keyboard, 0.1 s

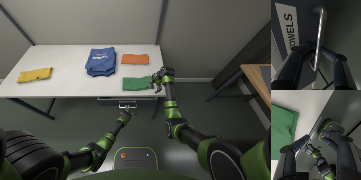R 160 773 498, -1 98 -18, 59 -14 -80, 32, tips 0 -25 145, 12 24 146, -12 24 146. L -73 979 436, -1 50 87, 1 87 -50, 0, tips 0 9 142, 12 3 142, -12 4 142. Base. Head 0 57. Camera 1663, 0 84 54, 100 0 0

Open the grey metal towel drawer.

L> s8
